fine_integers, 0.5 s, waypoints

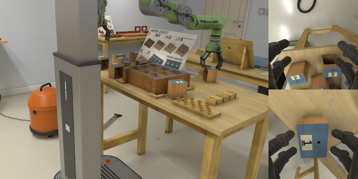R 639 -222 89, 0 0 -100, -81 58 0, 67, tips 18 -42 147, 18 42 146, -18 42 146, -18 -41 146. L 325 513 175, 0 0 -100, 99 -14 0, 87, tips 18 52 146, 18 -52 147, -18 -52 147, -18 52 147. Base. Camera -639 -1093 435, 59 74 -32, 79 -62 4
63934,-22209,8949,14302,-27933,-60,6706,1834,-4152,14654,1842,4154,14648,-1842,4157,14616,-1842,-4137,14621,32508,51337,17501,23706,20590,-22,8744,1842,5165,14649,1842,-5179,14681,-1842,-5180,14681,-1842,5183,14679,0,0,0

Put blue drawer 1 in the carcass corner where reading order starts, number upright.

63925,-22140,8458,14317,-27967,-40,4822,1834,-3144,14660,1842,3190,14651,-1842,3194,14619,-1842,-3174,14624,32482,51337,17498,23698,20583,-10,8696,1842,5180,14647,1842,-5111,14604,-1842,-5111,14604,-1842,5114,14603,-15,0,1
